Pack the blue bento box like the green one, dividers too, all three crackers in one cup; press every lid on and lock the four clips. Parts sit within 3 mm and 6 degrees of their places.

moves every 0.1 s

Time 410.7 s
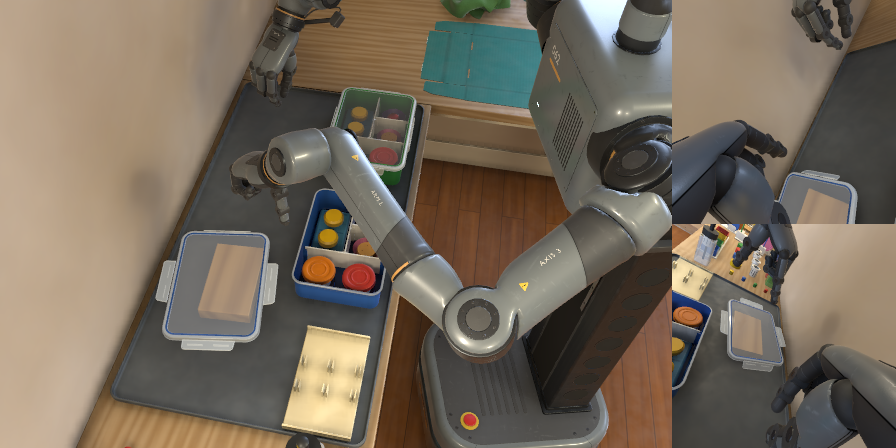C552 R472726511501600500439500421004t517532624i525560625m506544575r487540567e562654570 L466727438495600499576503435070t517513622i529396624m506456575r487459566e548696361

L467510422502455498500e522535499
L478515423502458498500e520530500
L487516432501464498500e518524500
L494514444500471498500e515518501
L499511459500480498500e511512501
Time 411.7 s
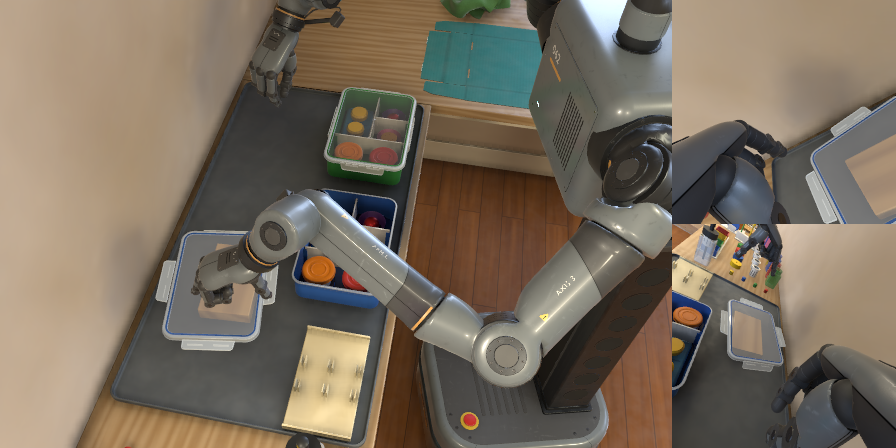C552 R472726511501600500439500421004t517532624i525560625m506544575r487540567e562654570 L457735399500600500600500503070t517513622i529396624m506456575r487459566e560712361

hold
R500501498499501500500 L500501500i500499500
R496507493497505498500t500499500i500502500 L496507498t500499500
R491515486495511496500t500498500i500503500 L491514495500499500500t500498501i500502501
R485524478492518493500t500496500i500504500 L486521493t500497501i500504501
R481530471489522491500t500498500i500502500 L484524492500499500500t500496502
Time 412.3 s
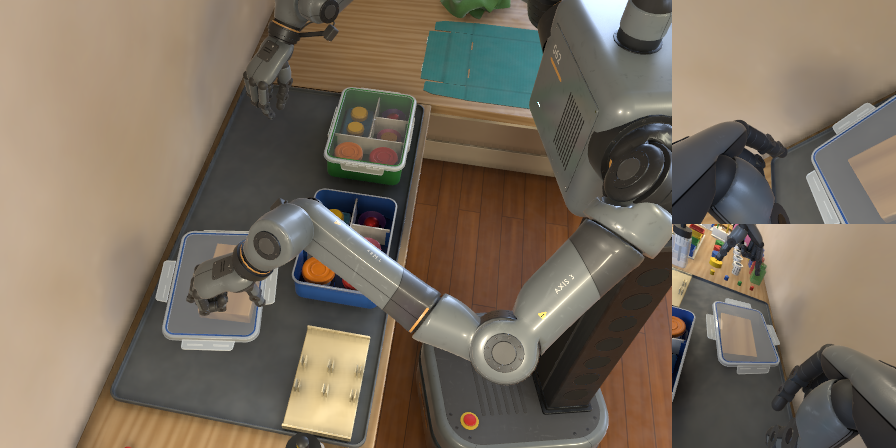C552 R469731505506599492428499431007t517530624i525563625m506544575r487540567e557657568 L454741397500600500600500504067t517511622i529399625m506456575r487459566e559712363

R479534468487525490500t500495500i500504500 L483525491500498501500t500493502
R480534468487526490500t500498500i500502500 L484524491t500489502i500502500m500500497r500500498
R480535468487527490500t500495500i500505500 L485525491t500497500i500500499m500501500r500501500
R480536468487527490500t500498500i500502500e478524478 L486525491500499500500t500501500m500501500
R480536467487527490500t500494500i501506500 L488526494t500503499i501493498m500500501r500500501
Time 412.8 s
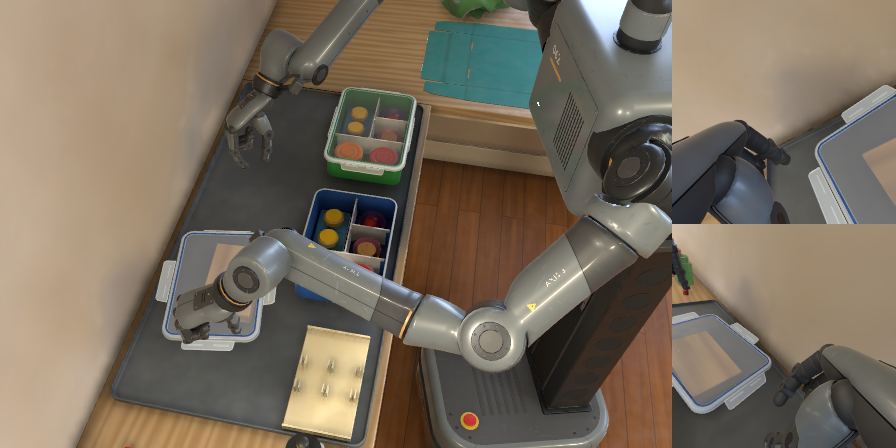C552 R458750486515592464404505472015t517525624i525568625m506544575r487540567e543669557 L445755392500600500600500506055t517503624i528408627m506457575r487460566e556712368

R481535468487526490500t500498500i500502500 L490527495500499501500t500500499i500496498
R484535473489523492500t500494500i500505500 L495525497i500496498
R487534479491519494500t500496500 L498520499i500497498
R493530488495511497500 L500511500i501496498
R497524496498504499500 Li501496498
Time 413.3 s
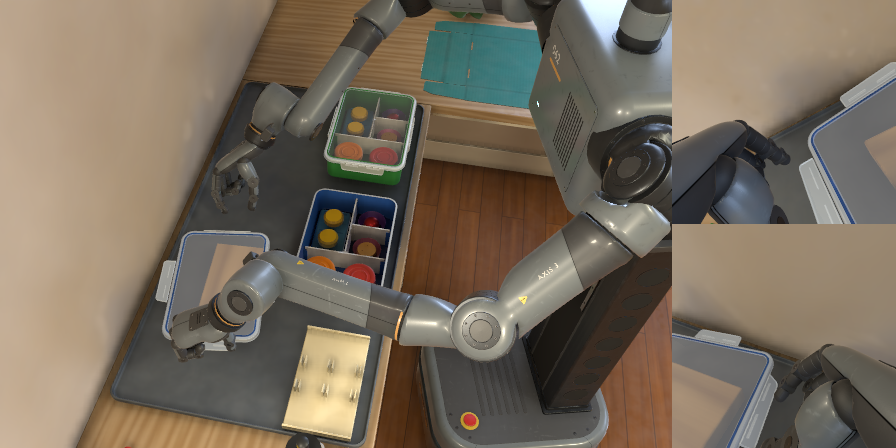C552 R451768472511582443402517506023t517519624i526574625m506544575r487540567e538688546 L442766390499600500600501507055t517503623i528407627m506456575r487460567e555713372

R499513500 Lt500498500i501493498
Lt500492501i500498499m500500499r500500499
R500500500 Lt500500501i501496498m500500501r500500501
Lt500502500i501497498
R500501500 Li501495498m500500501r500500501
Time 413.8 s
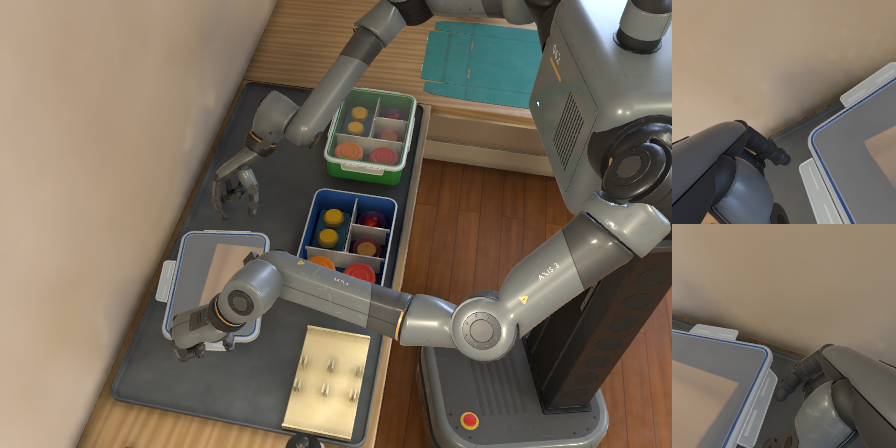C552 R450771472510581443402517506024t517519624i526574625m506544575r487540567e538690544 L442766390499600500600501507053t517501624i528408627m506456575r487460567e555713372

R499508499500501500500 Li501496498
R499516498 Li501496498
R500519497 Li501496498
R500517497 Lt500496501m500500499r500500499
R500511496 Lt500490501i500501500m500500497r500500497
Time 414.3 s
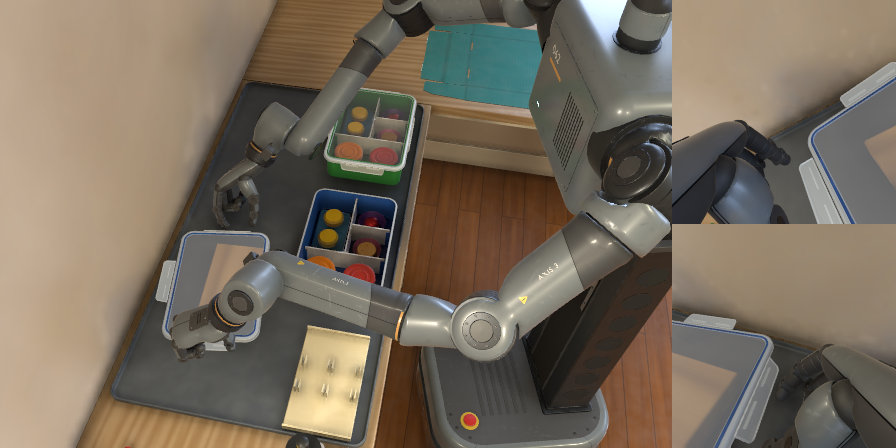C552 R450778471510581443402517507024t517519624i526574625m506544575r487540567e538695540 L442766390499600500600501507053t517502624i528408627m506456575r487460567e555713372

R500504495 Lt500486501i500506501
R500501495i500501500 Lm500500497r500500497
R500499497 Lt500509499i501488497m500500502r500500502
R500497499i500502500e498495501 Li501489497
R500495501 Li501491497
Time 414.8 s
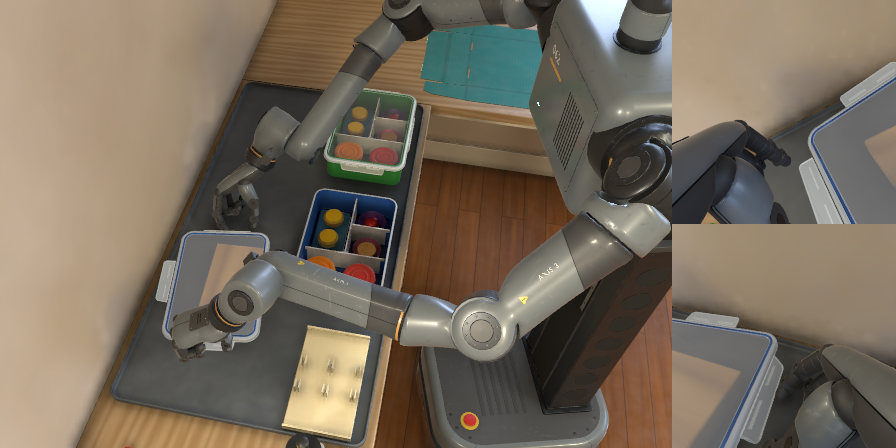C552 R450779470510581443402517507024t517519624i526574625m506544575r487540567e538695539 L442766390499600500600501507050t517499624i528408627m506456574r487460566e555714372

R500493503 Li501496498
R501493502 Li500496498
R500492501i500499500 Li500496498
R500493501 Lt500498500i501493498
Lt500493501i500498500m500500498r500500499
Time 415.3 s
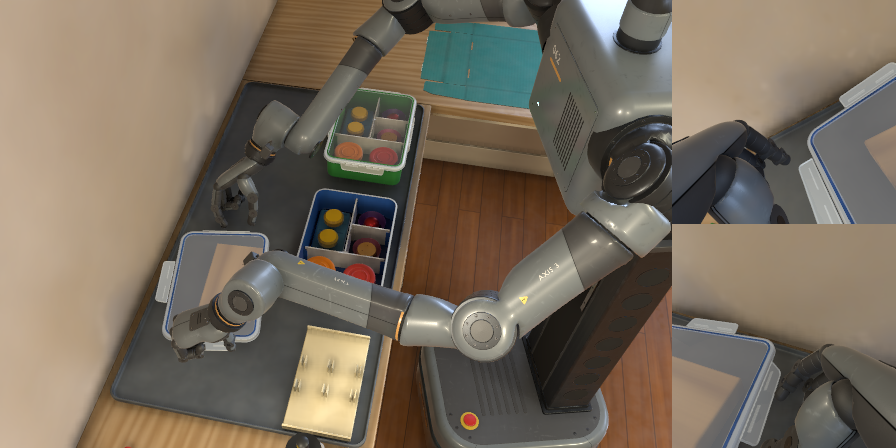C552 R450775471510581443402517507024t517518624i526574625m506544575r487540567e538693541 L442766390499600500600501507054t517502624i528407627m506456575r487460567e555714372

Lt500488501i500504500m500500497r500500497
R500499499 Lt500488501i499508501m500500497
Lm500500497r500500497
Lt500511499i501494498m500500503r500500502
Lr500500503
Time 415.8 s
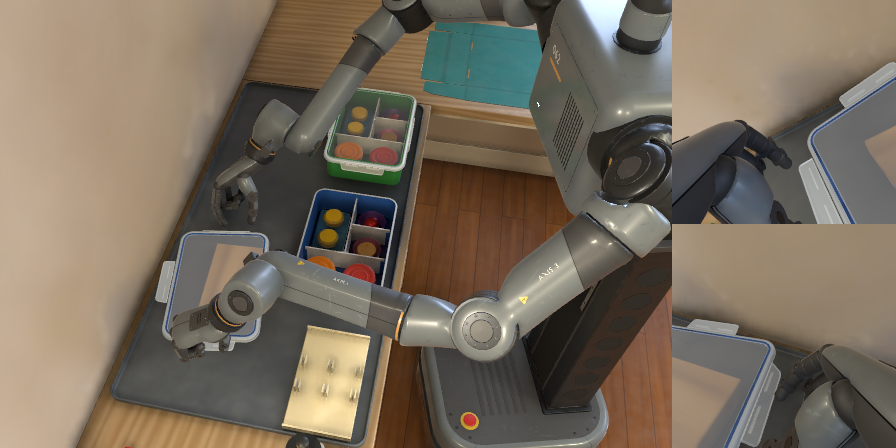C552 R450775470510581443402517507024t517518624i526574625m506544575r487540567e538693541 L442766390499600500600501507041t517492625i527412627m506456572r487460564e555714372

R500503501501500500500
R500508503
R500511503500499499500
R499510500
R499507497
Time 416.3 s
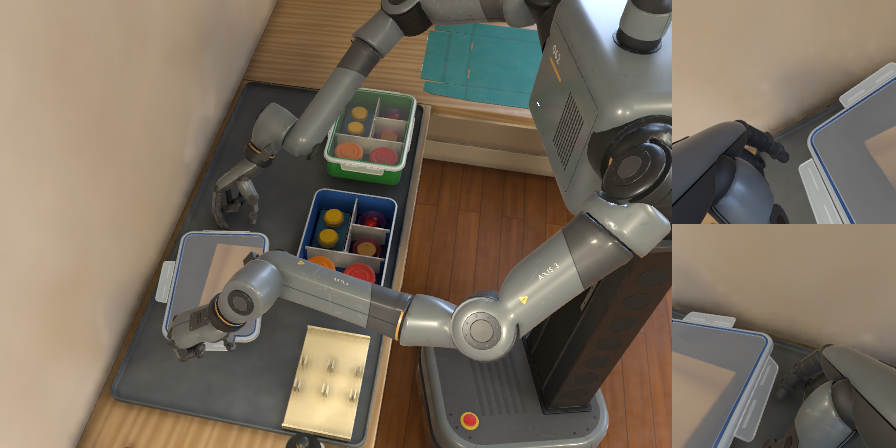C552 R450778471511582443402518506024t517518624i526574625m506544575r487540567e537694539 L442766390499600500600501507056t517503624i528405625m506456575r487460567e555714372

R500505496
R501503495
R501503494501500500500i500502501
R501503495
hold
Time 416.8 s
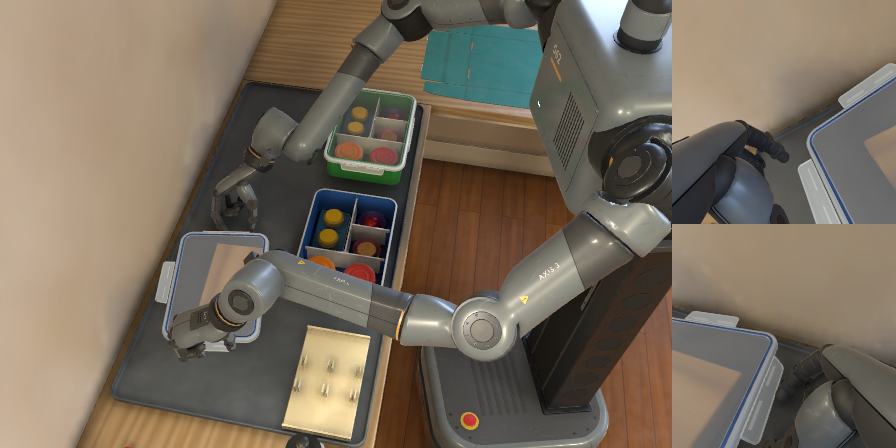C552 R449779469510582444402517507023t517518624i526572625m506544575r487540567e537695538 L443766390499600500600501507056t517503624i528405625m506456575r487460567e555714372

Ri500503501
Ri500503500
Ri500504500
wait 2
R501497503500501501500t500498500i500506501
R501491507500502503500t500497500i500507501
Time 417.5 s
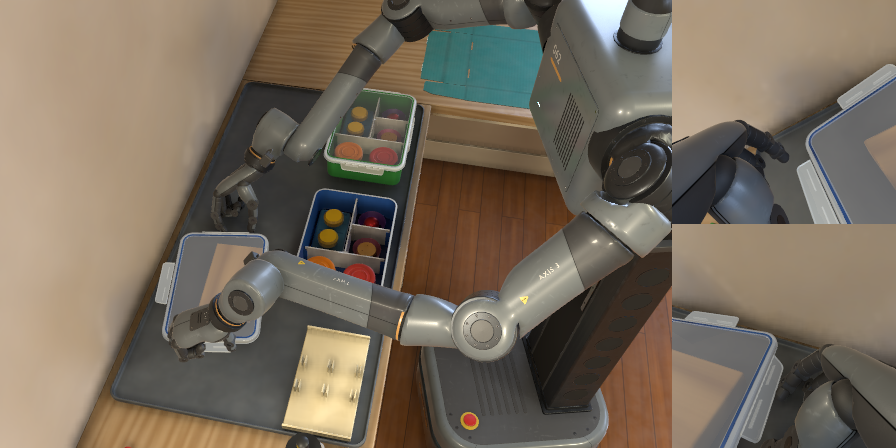C552 R450779469509582444402516507025t517518624i526576625m506544575r487540567e537696539 L443766390499600500600501507056t517503624i528405625m506456575r487460567e555714372

R500489505500501503500t500496500i500505500
R500491501500501502500i500501500
R500493499500501502500t500495500i500502500
R500495498500501502500t500497500i500501500
R499497498500500502500t500495500i500504500
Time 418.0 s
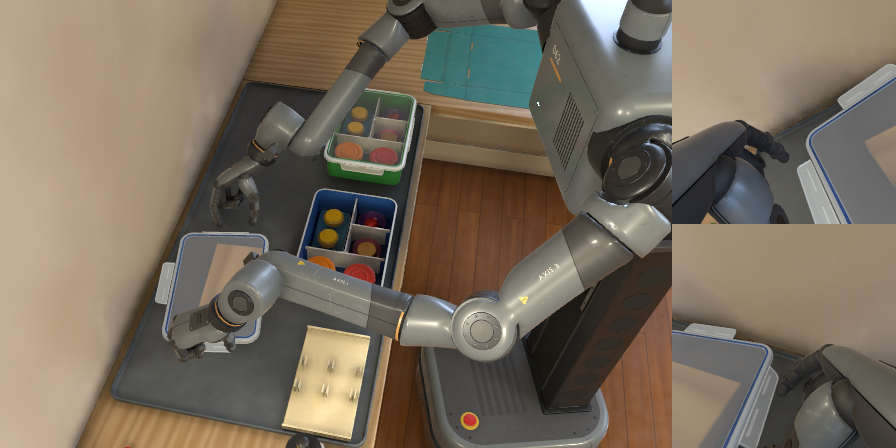C552 R449774470504583444401512509034t516512624i527581625m506544575r487540567e540697542 L443766390499600500600501507056t517503624i528405625m506456575r487460567e555714372

R499498498t500497500i500502500
R499499499t500494500i500505500
R499499499500501501500t500497500i500502500
R498500499t500494500i500506500
R498500499t500496500i500503500
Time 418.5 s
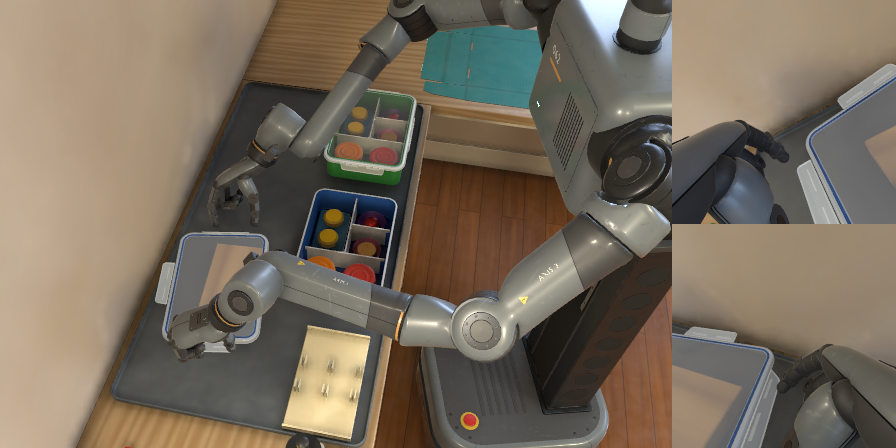C552 R449774469502583444401510510042t516506624i527586625m506544575r487540567e541698542 L442766390499600500600501507056t517503624i528405625m506456575r487460567e555714372

R497499499t501494500i501506500
R498500499500500501500
R498500499t500494500i500506500
hold
R498500499500500501500t500495500i501505500
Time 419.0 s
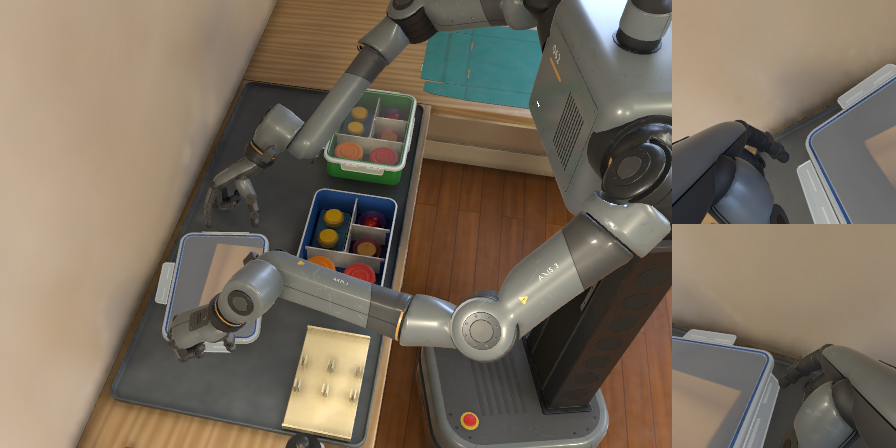C552 R447774469502583444401509510055t517498624i528594626m506544575r487540567e540699541 L442766390499600500600501507056t517503624i528405625m506456575r487460567e555714372

R498501499t500496500
R497500499499501501500t500495500i500505500
hold
R498500500500500501500t500496499i500504499
R498500499
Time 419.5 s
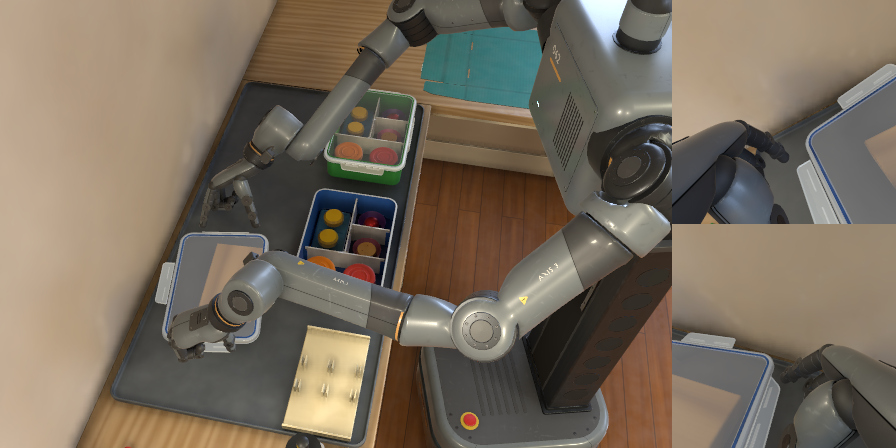C552 R446774468500582443401507511064t516492623i529601625m506544575r487540567e540700540 L442766390499600500600501507056t517503624i528405625m506456575r487460567e555714372

R498500499500500501500t500495499i500504499
R498500499
hold
Ri500501500
hold
hold
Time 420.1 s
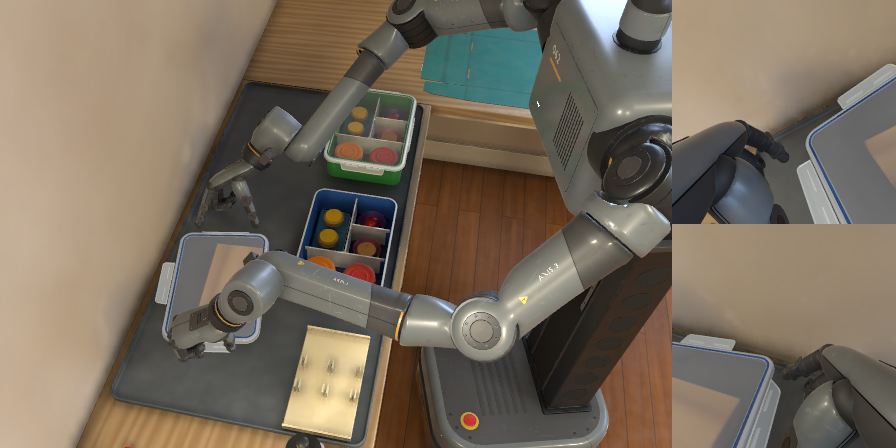C552 R445774468499582443401506511071t516487622i529605624m506544575r487540567e540700539 L442766390499600500600501507056t517503624i528405625m506456575r487460567e555714372

R500501499
R500503498
R500504497
R499505497
R499505497
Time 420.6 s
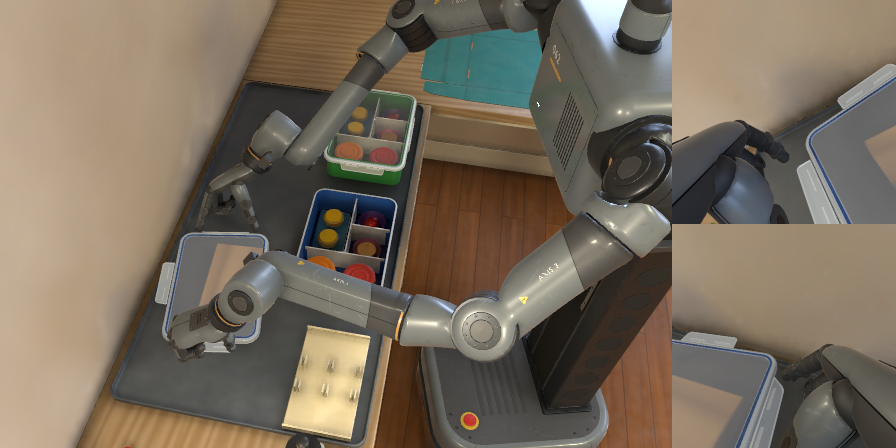C552 R445776467499582443401506511071t516487622i529604624m506544575r487540567e540701538 L442766390499600500600501507056t517503624i528405625m506456575r487460567e555714372

R500505496
R500504496
R499504497
R500503498
R500501499499500501500
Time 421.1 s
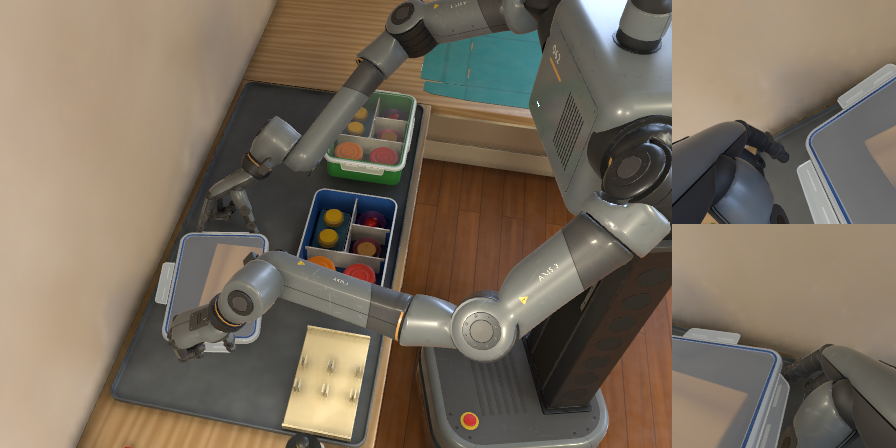C552 R445778465499582443401506511071t516487622i529604624m506544575r487540567e540703535 L442766390499600500600501507056t517503624i528405625m506456575r487460567e555714372

hold
R500500500500500500500
R500499500
hold
Rt501502501i500498501
Rt500505502i499495501
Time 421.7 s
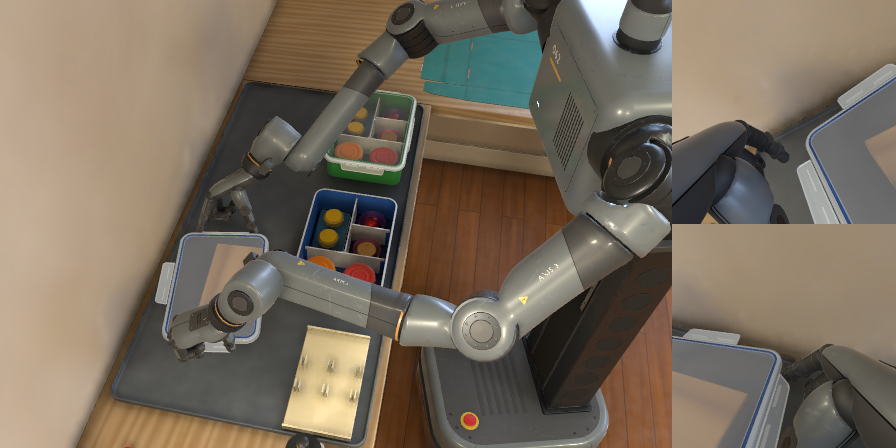C552 R445778465499582443401506511070t517487622i529604624m506544575r487540567e540703535 L442766390499600500600501507056t517503624i528405625m506456575r487460567e555714372

hold
Rt500504501i499495500
Rt500504501i499496500
Rt500502500i500499500
Rt501506502i500496501m500500499r500500499
